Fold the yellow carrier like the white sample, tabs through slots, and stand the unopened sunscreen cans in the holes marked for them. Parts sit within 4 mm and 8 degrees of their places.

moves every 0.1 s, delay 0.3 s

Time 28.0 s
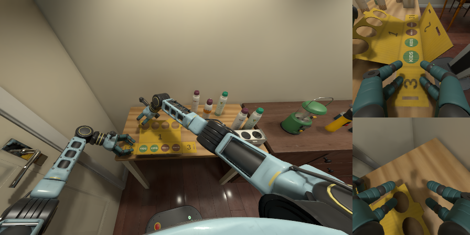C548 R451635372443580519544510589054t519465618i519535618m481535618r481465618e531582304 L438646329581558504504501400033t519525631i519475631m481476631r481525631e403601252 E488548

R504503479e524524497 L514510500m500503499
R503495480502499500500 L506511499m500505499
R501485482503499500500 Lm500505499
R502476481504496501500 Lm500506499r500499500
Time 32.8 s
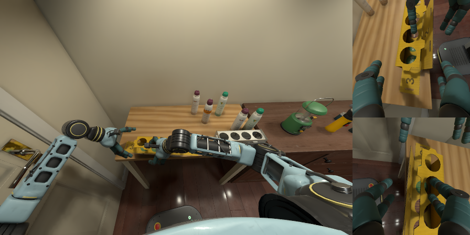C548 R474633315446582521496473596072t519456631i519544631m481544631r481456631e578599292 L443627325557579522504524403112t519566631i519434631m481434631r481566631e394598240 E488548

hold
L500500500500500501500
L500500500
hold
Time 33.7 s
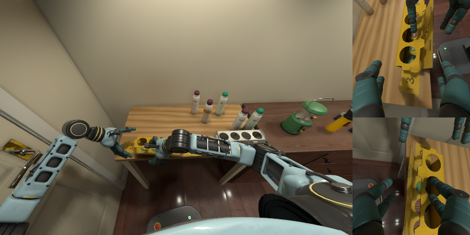C548 R474633315446582522496472596072t519456631i519544631m481545631r481456631e578600292 L442627325556580522504524403112t519566631i519434631m481434631r481566631e394598240 E488548

L521525517485505500500t500494500i500506500m500506500r500494500
L510521517480502501500t500488500i500512500m500512500r500488500
L504518512479500501500t500488500
L502512506485500502500t500503500i500510499m500510499r500489499
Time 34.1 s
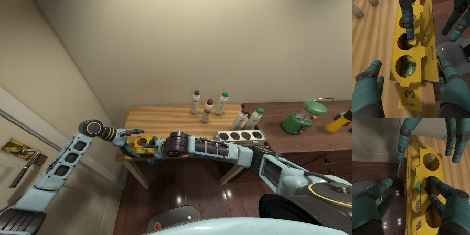C548 R473633315448581526504472596072t519456631i519544631m481545631r481456631e577601291 L451634328558580513495519402112t519566631i519434631m481434631r481565631e399600245 E488548

Li500509499m500510499r500491499
Lt500496501i500502501m500502501r500498501
Lt500486501i500505502m500506502r500494502
Lt500483501i500509502m500509502r500491502
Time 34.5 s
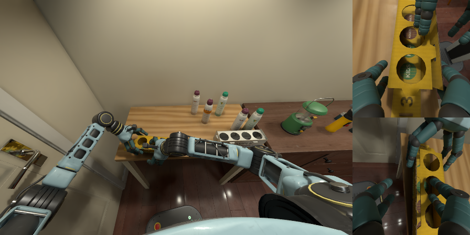C548 R473634315448581527505472596072t519456631i519544631m481545631r481456631e576601290 L453640331558582494494497400097t519560631i519447631m481447631r481553631e407599258 E488548

Rm500498500 L500500499
Lt500492500i500510500m500515500r500491500
Rm500496501 Lt500492500i500511500m500516500r500492500
Rm500495501
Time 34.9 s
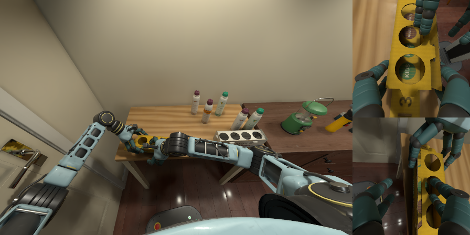C548 R473634315448581527505472596072t519456631i519544631m481546631r481456631e576601290 L453640331557582494494496400082t519551632i519453633m481450632r481545633e407598259 E488548

Lm500514500
Lm500513500
Rm500494500
hold
R500501499m500493500
R500502499
R500503499
R500504498m500493500
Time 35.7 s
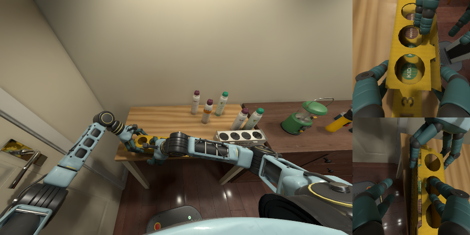C548 R473634315448581527505472596072t519456631i519544631m481546631r481456631e576601290 L453640331557582494494497400078t519548631i519454633m481452632r481543633e407598259 E488548

R501505498
R501505499
R501506499m500492501
R501506499m500491501
R501506499
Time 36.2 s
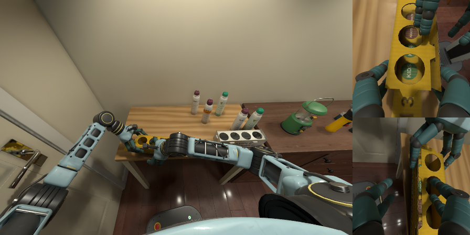C548 R473634315448581527505471596072t519456631i519544631m481546631r481456631e576602290 L453641331557582494494497400078t519548631i519454633m481452632r481543633e407598259 E488548

Rm500493501 Lt500492500i500509499m500512500r500491499
hold
R501502499
R501499499
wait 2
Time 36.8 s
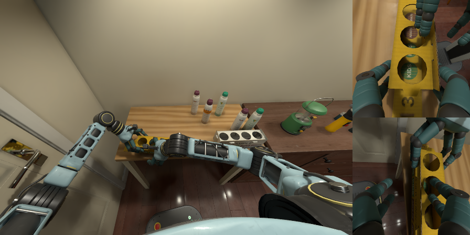C548 R473635315448581528505470595072t519456631i519544631m481544631r481456631e576602290 L453641331557582494494497400071t519545631i519457632m481454632r481541632e407598260 E488548

R500500499
hold
hold
R511491498t500491500i500509500m500505501r500491500 Lt500486499i500519498m500523498r500481498
R524483498498500500500m500507501 Lt500477497i500532494m500536494r500467493
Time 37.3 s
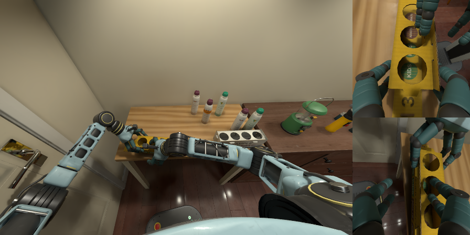C548 R473634315448581527505471596072t519456631i519544631m481543631r481456631e576602290 L453641331557582494494497400071t519545631i519457632m481455632r481541632e407598259 E488548

R543481498495501503500m500510500 Lt500476497i500534493m500537493r500466492
R557485497491501506500t500497500m500508499 Lr500466492
R566489496488501509500 Lt500478497m500537492
R565490496487501509500 Lt500479497m500537493r500468493
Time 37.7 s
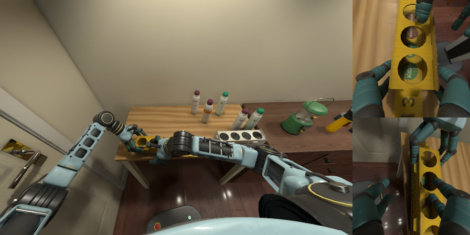C548 R478631315448581526505473596086t519449631i519551631m481546632r481450631e580600290 L453641331557582494494496400068t519542631i519459632m481456632r481540632e407598259 E488548

R546493497491500506500 Li500532493m500536493
R523495498495500503500
R507498499 Lt500480498i500531494m500534494r500470494
hold
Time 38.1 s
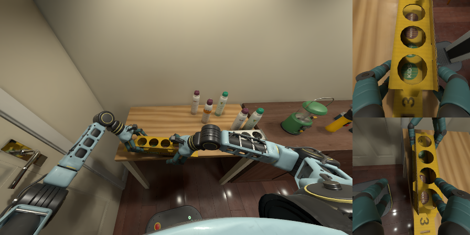C548 R499627314440579516509487599090t519447631i519553631m481553631r481447631e601590282 L453640331557582494494496400067t519542631i519459632m481456632r481540632e407598259 E488548

Lt500481498i500530495m500533494r500471494
hold
hold
hold
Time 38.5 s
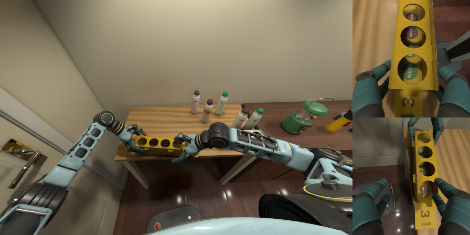C548 R502626314439578513509490599090t519447631i519553631m481553631r481447631e608585279 L453641331557582494494496400067t519542631i519459632m481456632r481540632e407598259 E488548

R500499498
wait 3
Lt500486499i500522497m500525497r500478497
Lt500495500i500508500m500508500r500493500
Lt500501500i500499500m500499500r500501500
Lt500503500i500497500m500497500r500503500
Lt500505500i500495500m500495500r500505500
Lt500511500i500488500m500488500r500513500
Li500490499m500490499r500512499
Lt500506500i500493499m500496499r500509499
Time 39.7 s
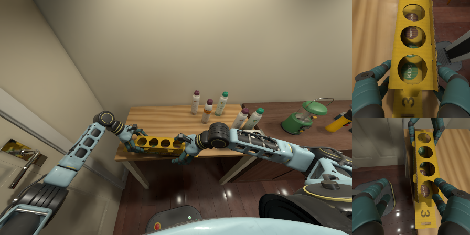C548 R502626313439578513508490599090t519447631i519553631m481553631r481447631e608585279 L453641331557582494494496400072t519544631i519457632m481454632r481542632e407598259 E488548

R497500498t500506500i500495500m500496500r500506500e498500504 Lt500501500
R483501497503500498500 L501501500497503501500
R466503497506501496500m500496500 L503504500493506503500
R453504497508501494500t500505500i500495500m500496500r500505500 L504506501490509505500
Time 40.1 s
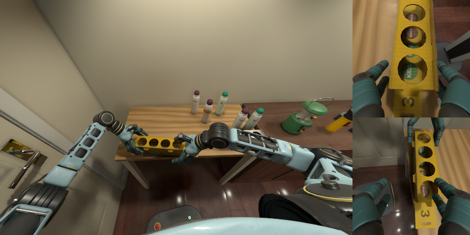C548 R502626313439578513508490599090t519447631i519553631m481553631r481447631e608585279 L453641331557582494494496400091t519554631i519447632m481444631r481553632e407598259 E488548

R448504497509501493500i500495500m500496500 L505507501489510506500
R447504496510501493500m500496500 L505506500490510506500
R449504495510501494500t500503500i500496500m500497500r500504500 L505504500491510505500
R461509496507501496500t500501500i500499500m500497500r500501500 L503502499493507504500
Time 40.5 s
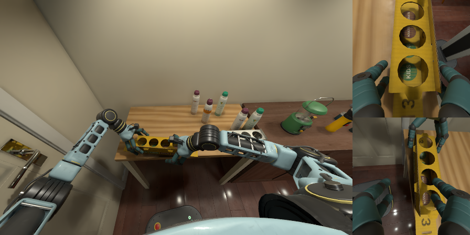C548 R493627313442580518508484598079t519453631i519548631m481549631r481453631e598592284 L453642331554583485489489401092t519554631i519446631m481446631r481554631e410596264 E488548

R475514497m500498500
R489515499t500499500 L501500499499501501500
R497512499 Lt500494500i500505500m500506500r500494500
R500507499 L501501499t500488500i500511500m500512500r500488500
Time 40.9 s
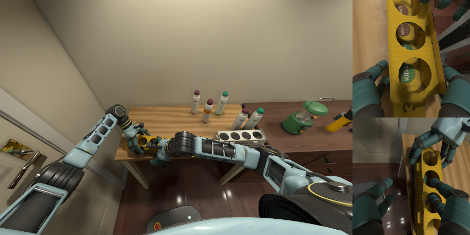C548 R476629312449582527508473596071t519457631i519544631m481545631r481456631e579601289 L455644331547583470479477405092t519554631i519446631m481446631r481554631e417592272 E488548

L500502499t500488500i500511500m500513500
Lt500499500i500501500m500502500r500494500
Lt500492501i500515501m500517501r500490501
Lt500483500i500530499m500532499r500476499
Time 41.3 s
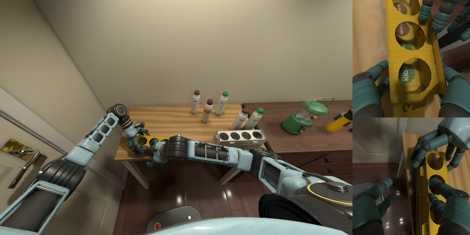C548 R473634312449581528508472596072t519456631i519544631m481544631r481456631e576603289 L455644331546583469478476405084t519550631i519449631m481448631r481550631e417591273 E488548

Lt500473497i500542494m500544494r500466494
Rm500498500 L500501498t500476498
Rm500496500 Lt500481499i500542493m500544493
Lt500484499i500543493r500471495
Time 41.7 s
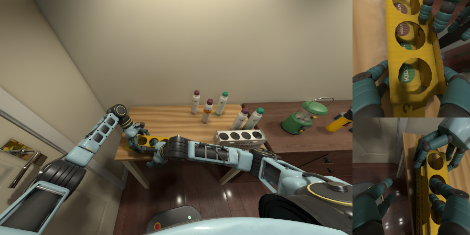C548 R473634312449581528508472596072t519456631i519544631m481546631r481456631e576603289 L455644332546583469478477405078t519545631i519451631m481450631r481542632e417592273 E488548

Rm500495500 Li500541493m500540494r500472495
Rm500494500 Li500542493m500542493
Rm500494501 Lt500483499m500543493
Rm500493501
hold
Rm500492501
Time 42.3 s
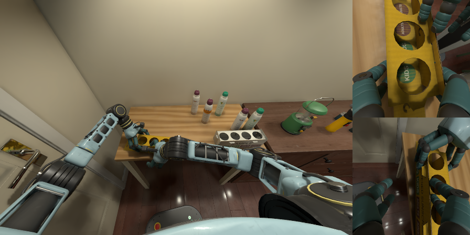C548 R473634312449581528508471596072t519456631i519544631m481546631r481456631e576603289 L455644332546584470479478405071t519540631i519452632m481451631r481538631e417592273 E488548

hold
hold
R500502499m500492500
Rm500491500
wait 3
Rm500491500
hold
hold
Rm500491501 Lt500491500i500522500m500523500r500485499
Lt500499500i500499500m500499500r500499500
Rm500490501 Lt500502500i500498500m500498500r500502500
Lt500504500i500496500m500496500r500504500
Lt500511500i500493500m500494500r500512500
Lt500512500i500492500m500493500r500513500
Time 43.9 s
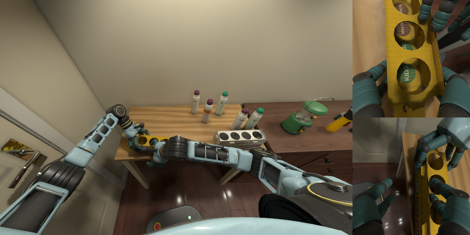C548 R473634312449581529508471595072t519456631i519544631m481545631r481456631e576603289 L455644332546584470478478405074t519541631i519450631m481449631r481539631e417592273 E488548

Lt500509500i500496500m500492500r500510500
Rm500491500 Lt500502500i500502499m500491499r500504499
R500501499 L500500499501499499500i500506499m500491499r500500499
R500500499 L498498499505496497500i500506500m500491499r500499500
